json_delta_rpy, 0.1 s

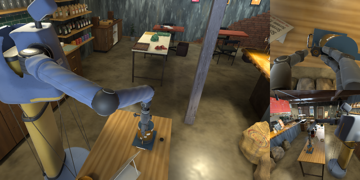R 755 -274 189, 1 -1 -100, 27 96 -1, 42, tips 0 -33 177, 15 32 178, -15 30 178. Base. Camera 585 -1206 1146, 8 84 -53, 100 -8 3

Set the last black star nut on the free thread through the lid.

{"arm": {"position": {"x": 0.8, "y": 0.4, "z": 9.2}, "rotation": {"roll": 0.0, "pitch": 0.0, "yaw": 4.4}}}
